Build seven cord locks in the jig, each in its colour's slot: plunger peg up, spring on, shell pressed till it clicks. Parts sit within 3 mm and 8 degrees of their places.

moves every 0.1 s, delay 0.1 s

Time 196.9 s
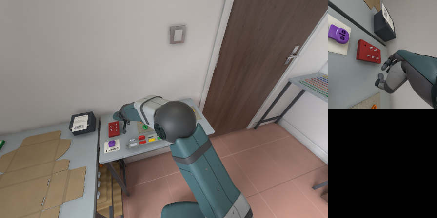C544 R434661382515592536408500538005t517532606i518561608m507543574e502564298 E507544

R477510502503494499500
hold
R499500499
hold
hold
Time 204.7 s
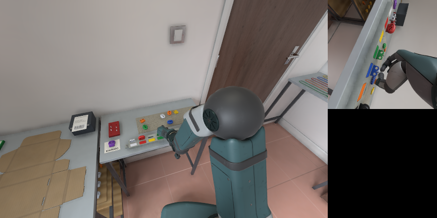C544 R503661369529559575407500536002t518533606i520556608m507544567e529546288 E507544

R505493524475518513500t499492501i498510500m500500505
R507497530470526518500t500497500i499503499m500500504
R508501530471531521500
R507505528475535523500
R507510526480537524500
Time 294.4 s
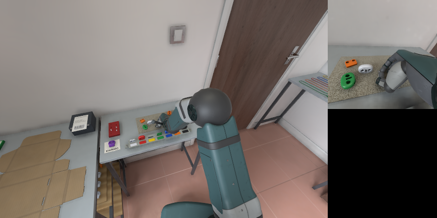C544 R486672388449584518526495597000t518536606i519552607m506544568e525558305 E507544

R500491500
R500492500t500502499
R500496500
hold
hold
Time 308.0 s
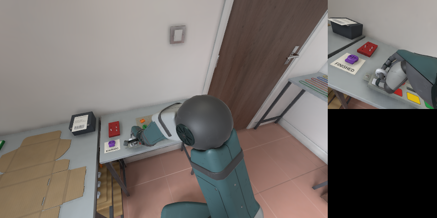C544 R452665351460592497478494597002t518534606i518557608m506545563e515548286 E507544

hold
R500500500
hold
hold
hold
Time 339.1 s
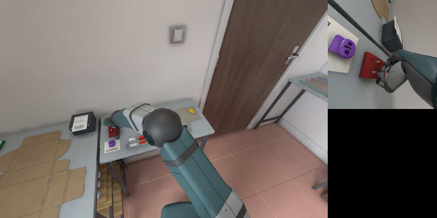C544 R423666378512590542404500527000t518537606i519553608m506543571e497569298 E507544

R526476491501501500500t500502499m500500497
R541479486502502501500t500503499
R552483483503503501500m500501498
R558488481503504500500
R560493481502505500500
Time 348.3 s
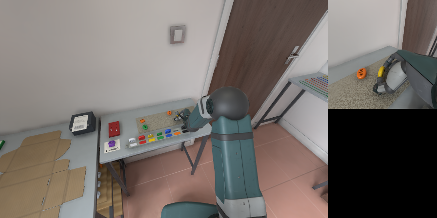C544 R520670404444569545561497579021t516522606i517571608m506543567e538561311 E507544

Rt498495501i500505500
Rt497494501i499506500m500500503
Rt500497500m500500505
Ri500502500m500500506
R500499500499499498500
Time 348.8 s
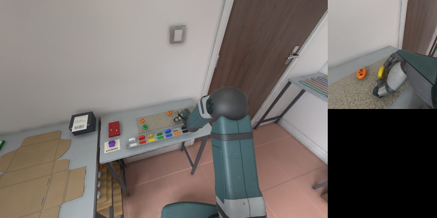C544 R520670404444570545561497579030t514516607i516578608m506543569e538561311 E507544

R499496501492492488500m500500503
R499492502484484477500i500499500
R499492502483477472500
R499494502486473471500
R499496502490470472500
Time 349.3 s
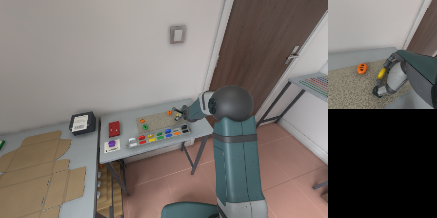C544 R520668404459589522542497591029t516516607i516578608m506543574e538558308 E507544

R499497501493468473500
R499498501497467474500
R498499501500468476500
R499499501501479485500
hold
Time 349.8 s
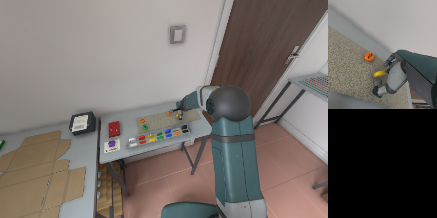C544 R522667404502600501485500599029t516516607i516578608m506543574e537559308 E507544

R500500500500499499500
hold
R499500500501498499500t501505500i501494500
R499500499503486491500t502512500i502488500
R498500498507474482500
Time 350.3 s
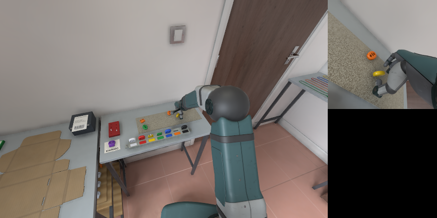C544 R522667404509600503475500597026t516518607i517575608m506543574e536559308 E507544

R498501498511469477500t501508500i500495500
R498502498514469476500t500498499i500499499
R498503498518472477500i500498499m500500498
R498504497520475478500t500499500i500498500m500501500
R499503497513485486500t500502500
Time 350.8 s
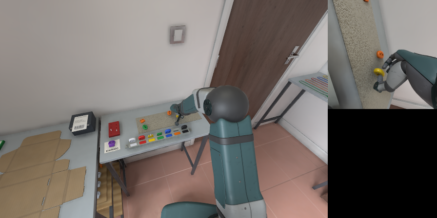C544 R522668405536586535432499573015t517525606i518567607m506543574e535557307 E507544

Rt500504500m500500501
Rt500501499i500498499
R500500500500500500500t500502499i500497499m500500497
Rt500501500i500499500m500500501
Rt500504501i500496501m500500501
Rt500504501i500496501
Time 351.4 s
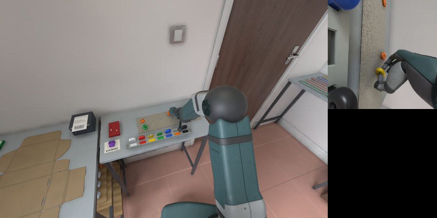C544 R522668404541576550423500564010t517528606i518563607m506543573e534557307 E507544

Rt501504500i501495500
Rt501504500i501495500
Ri501495500
Rt500503500i500495500
Rt500499499i500499499m500500499
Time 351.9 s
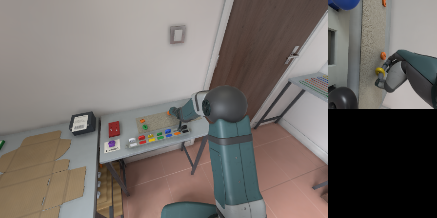C544 R522668404541577550423500564002t518533607i519557609m506543574e534558307 E507544

Ri500499498m500500498
R501500501498502502500m500500497
R501500501491509509500t500503499i500497499m500500497
R501500501483518517500m500500497
R501500501482525521500
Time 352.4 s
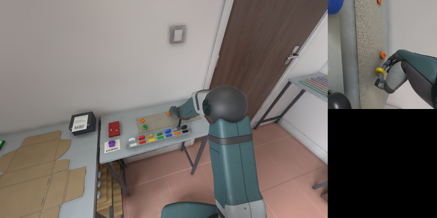C544 R522668404538584539429500570002t518533606i519557608m506544571e534558307 E507544

R501501501485528523500
R501501500488530523500
R501500500491531523500
R501500500493532523500
R501501500495532523500
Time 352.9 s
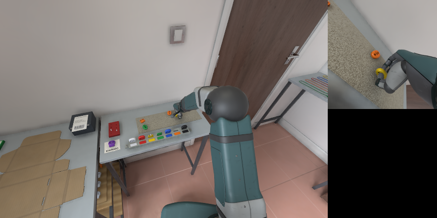C544 R521669403508600503475499597001t518533606i518557608m506544570e536559308 E507544

R501501500498531523500
R501501499502531523500
R502500499505530525500
R502500499507527524500
R501500499505517515500
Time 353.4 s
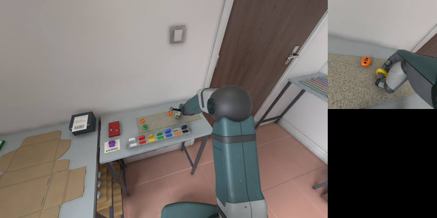C544 R520669403467594511531500595001t518533606i518557608m506544570e538558308 E507544

hold
hold
R500501500500500500500
hold
R500500500501501501500
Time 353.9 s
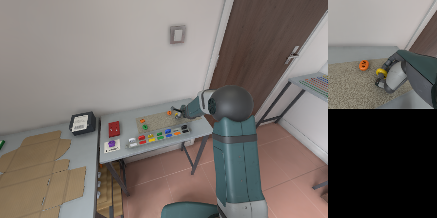C544 R520669403460590517541500591001t518533606i518557608m506544570e538558308 E507544

R500501500506509510500
R500501500510516518500
R501501499507512514500
R501500499503505506500
R500500500
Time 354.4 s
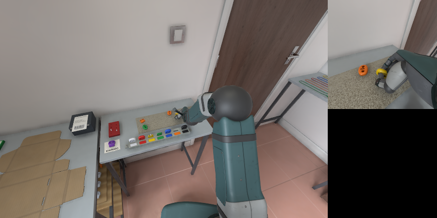C544 R519669404449579533555500584001t518533606i518557608m506544570e538558308 E507544

hold
Ri501496498
Rt500504498i501494497m500500498
R500499500m500500497
R500495500t500505498m500500497
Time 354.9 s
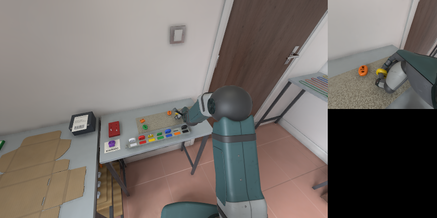C544 R519669404449579533555500584001t518534606i518556608m507544569e538559308 E507544

R499490499m500500497
R495482494499497498500
R488475487499494496500m500500497
R476474475498489493500
R465479465497485491500
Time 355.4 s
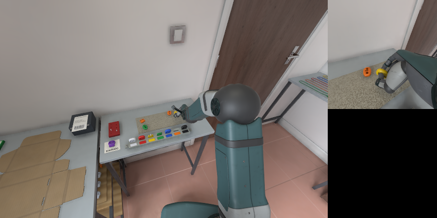C544 R516660400450581530550499587001t518534606i518557608m507544564e538554303 E507544

R458484459498481489500m500501499
R455489456498478487500
R454494454499476486500
R454497455500475487500
R455500456501475487500
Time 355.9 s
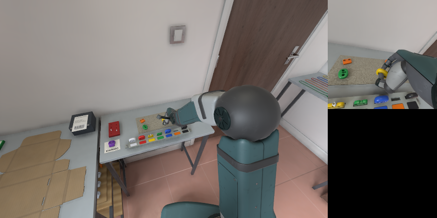C544 R493654375464593510509493599002t518534607i518556608m507545563e532543285 E507544

R458503459502476488500
R467507468502481491500
R477509479501487494500
R487508489500493497500
R494505495
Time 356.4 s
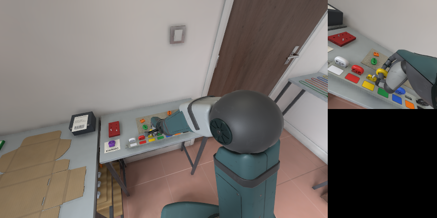C544 R480657361477597504479491597002t518534607i518556608m507545563e529542281 E507544

hold
hold
hold
hold
R495502499499499500500
R492504498498498500500
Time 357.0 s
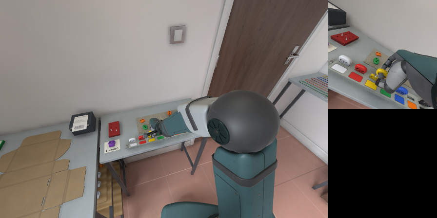C544 R480658360477597503478491597002t518534607i518557608m507545563e528542281 E507544

R494506499
R498507500
R500508500500500500500
R500508500
R500508500
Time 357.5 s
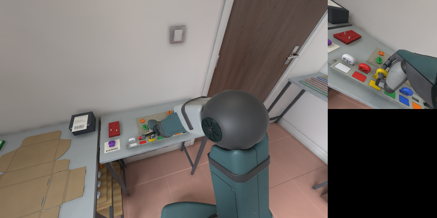C544 R477661359477597501477493597002t518534607i518556608m507545563e526544283 E507544

R500508500
R500507500
R500507500
R500506500
R500505500
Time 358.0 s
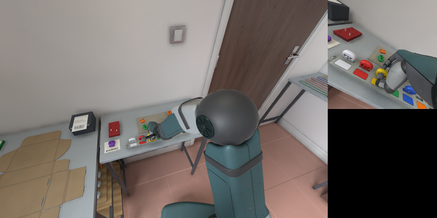C544 R477665359477597501477493597002t518534606i518557608m507545563e524546286 E507544

R500505500
hold
R500504500
hold
R500500501
hold
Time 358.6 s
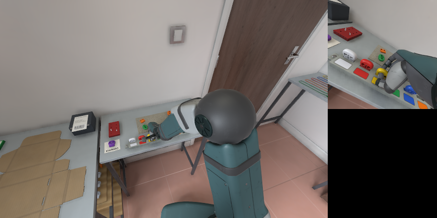C544 R477666359477597502477493597002t518534606i518557608m507545563e524546287 E507544

hold
R500501500
R500500500
Rt500504498i501493496
hold
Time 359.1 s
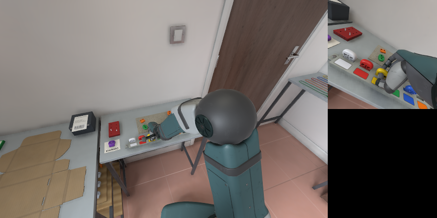C544 R477666359477597501477493597002t518534606i518557608m507545563e524546286 E507544

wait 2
R500502500t500502499i501497498
R500504500500501501500t500499500i500501500
R500504500t500497500i500502500
R500502500500500500500t500495501i499504500
R500492500500499499500t500493501i499508500m500499503
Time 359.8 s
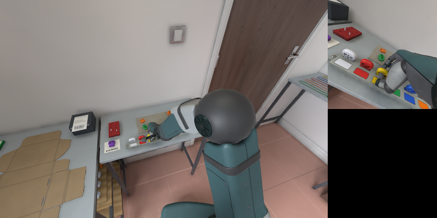C544 R477667359476597501478493597003t518533606i519558608m507545563e524546287 E507544

R498483500500498499500t500497500m500499507
R488481503501494496500t500500499i500504500m500499509
R475486506501488493500
R460491508503481489500m500500505
R449494510505475487500t500501500
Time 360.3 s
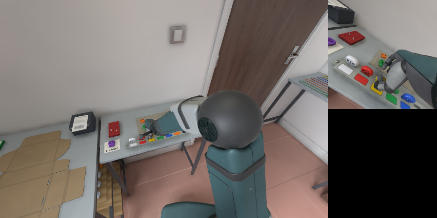C544 R472660361482598500468494595010t518528606i518565608m507543571e524545284 E507544

R443497511506473486500
R440499511507472486500
R440501510509472487500
R440503510511472489500
R441506510512474491500
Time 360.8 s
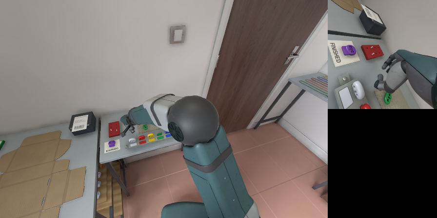C544 R444659367506599509426498568010t518529606i518565608m507543574e510554291 E507544

R443509509512476492500
R453514507510481494500
R466517505507487497500
R482512502504493499500
hold
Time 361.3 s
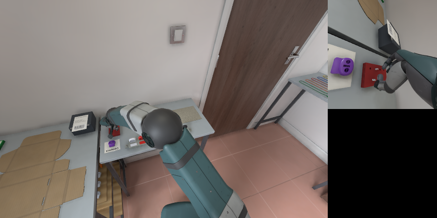C544 R419664372512594531406501535010t518529606i518565608m507543574e496568296 E507544

hold
hold
R498503500t500504500i500496500
R496505501t500502500i500498499
R497507501t500503500i500497500
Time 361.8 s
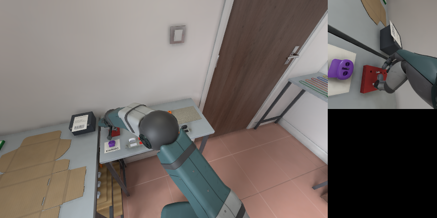C544 R417666372511594532406500533009t518530606i518564608m507543574e494570297 E507544

R499506500t500500499i500498499
R500503500t500501500i500499500
Ri500498499
Ri500500501
Rt500501500i500498500
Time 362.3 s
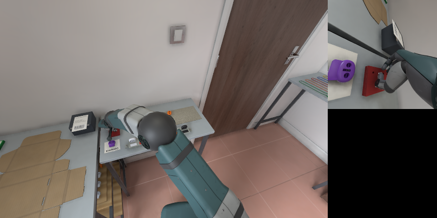C544 R416668372511594532406500533004t518533606i518561608m507543574e493571298 E507544

Rt500504500i501496500
Ri501495500
Rt500504500i501495500
Ri500495500
Ri500495500
Rt500502500i500496500
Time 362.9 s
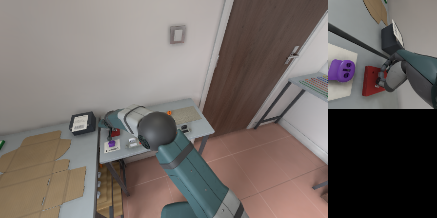C544 R416668372511594532406500533000t518537606i519554608m507543574e493571298 E507544

Rt500498500i500499500
Rt500500498i500498498m500500499
Rt500501498m500500497
R500496500t500503499i501497499
R502490500m500500497
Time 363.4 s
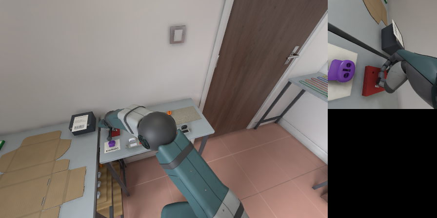C544 R416668372511594532406500533000t518537606i519553608m507543571e494571297 E507544

R510482499501500500500m500500497
R522477497501501500500i500497498m500500497
R539477495501503500500m500500497
R552481493502504500500
R561487492502505500500
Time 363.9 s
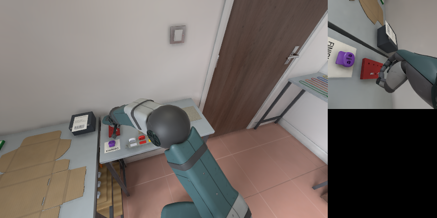C544 R428658371512593534407499535000t518537606i519552608m507543568e500562294 E507544

R564491493502506500500
R565494493502507500500
R566496493502507499500
R566498493502508499500
R566501493502509499500
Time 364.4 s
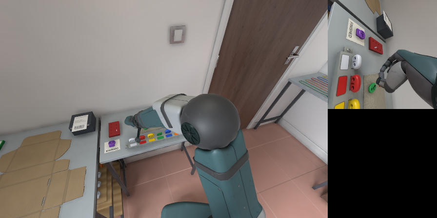C544 R464654366516592537412496547000t518537606i519552608m507543567e520545283 E507544

R564504493502509499500
R559505494502509499500
R544507497501507499500
R528509499501504499500
R514510500500502499500
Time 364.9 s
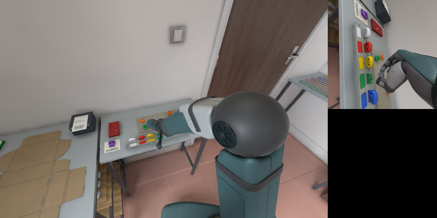C544 R488656363521591537418495558000t518537606i519552608m507543567e529541279 E507544

R506508501
R502505501
hold
hold
hold
R501501501
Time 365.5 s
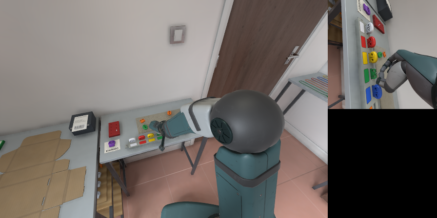C544 R491659363522590537419496558000t518537606i519552608m507543567e529542281 E507544

R501502502
R500503502
R500503503
R500503501
R500503500
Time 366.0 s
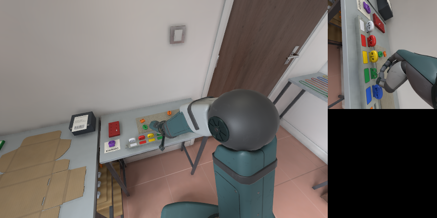C544 R491660364522590537419496559000t518537606i519552608m507543567e528543282 E507544

R500503499
R500503499
hold
hold
hold
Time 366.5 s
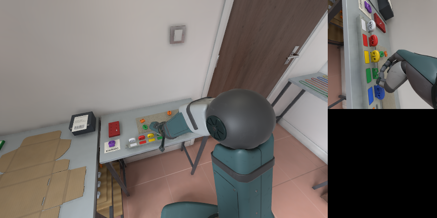C544 R491662364522590537419496559000t518537606i519552608m507543567e528543283 E507544

R501500500500501501500t500502499i500498499
Rt500500499i500499500
Rt500498500i500502500
R500499500t500495501i499505500
R500496500t500489500i499513499m500500502
R498493502t498481502i497522499m500500504
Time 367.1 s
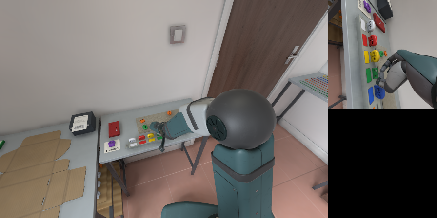C544 R491662364521591537420495559000t517535606i519554608m507543567e528543283 E507544

R487492508497500501500t498485500i497520499m500500505
R474494516493502503500t498490501i498513500m499500505
R461500525489505505500t499497499
R454508529488507506500t500499499
R460518524490507505500
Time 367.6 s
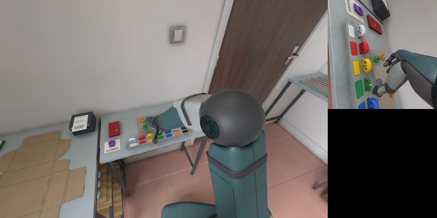C544 R481659370519594528422498562028t515517607i516577608m506543573e524546286 E507544

R471524516494505504500
R485517508498503503500
hold
hold
R500500499500500500500m500500501
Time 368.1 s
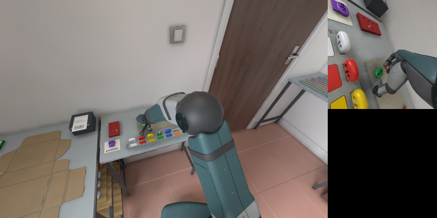C544 R468667377515598516427500569028t516517607i516577608m506543574e516555297 E507544

hold
hold
R499506505502497499500t500499500
R499513509502497498500
R499513508497507504500
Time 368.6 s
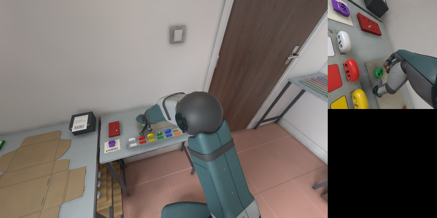C544 R468669379516597518426500567028t516517607i516577608m506543574e515557299 E507544

R500507503491517509500
R501502500493514508500
hold
hold
R500499500
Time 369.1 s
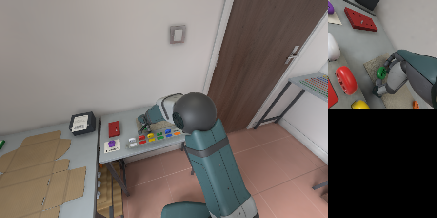C544 R468672379509599507438500578029t516516607i516577608m506543575e515558300 E507544

Rt501505500i501495500
hold
Ri501495500
Rt500503500i500495500
Rt500501500i500498500
Rt500500499i500498499m500500499
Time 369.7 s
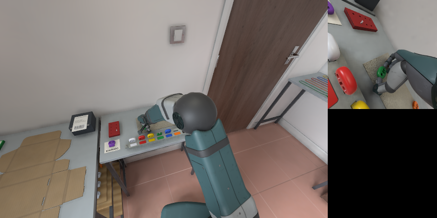C544 R467672380509599508437500578022t516521607i517572608m506543575e515558300 E507544

R501500500501498499500m501500497
R503500500507487493500t500502499i501496499
R505500501514476486500t500503499m500500497
R506499501520471483500m500500497
R506500500524471484500m500500497
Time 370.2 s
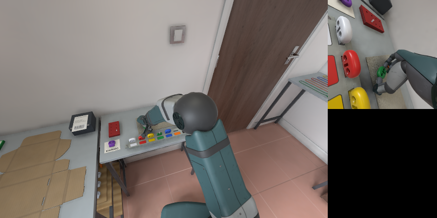C544 R470672381520593530418499557021t517521606i517571608m506543571e515557299 E507544

R504500499527474486500t500502500i500497499m500500497
R503501499528478487500m500500497
R502500500518487492500
R501500500507495497500
hold
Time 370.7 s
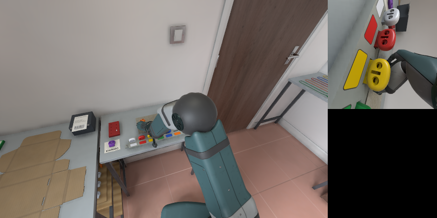C544 R471671382520572566404500529021t517521607i517571608m506543567e515557299 E507544

hold
Ri500497499m500501500
Rt500501500i500499500m500501500
Rt500499500i500501500m500499500
Rt499496500i499503500m500499500
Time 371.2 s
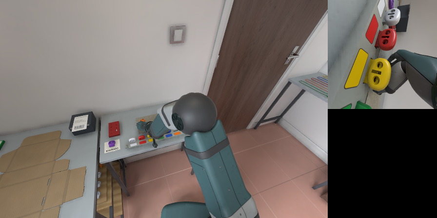C544 R471671382520572567404500528021t517521607i517572608m506544567e515557299 E507544

Rt498495501i499505500
Rt500496500
R500500500t500498500m500500503
Rm500500505
Rm500500506
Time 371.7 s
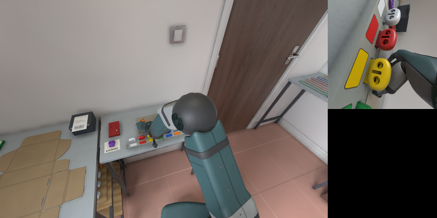C544 R471671382520572567404500528028t516516607i516577608m506543569e514557299 E507544

hold
Rm500501503
hold
hold
R500492500
R500484500
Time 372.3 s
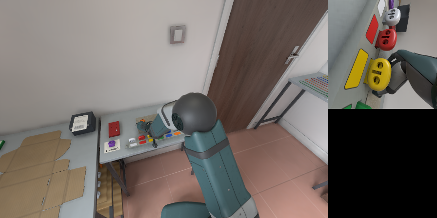C544 R471671382520572567404500528029t516516607i516577608m506544574e514557299 E507544

R500483499499500500500
R500488498498501500500
R500493499
hold
R500499500
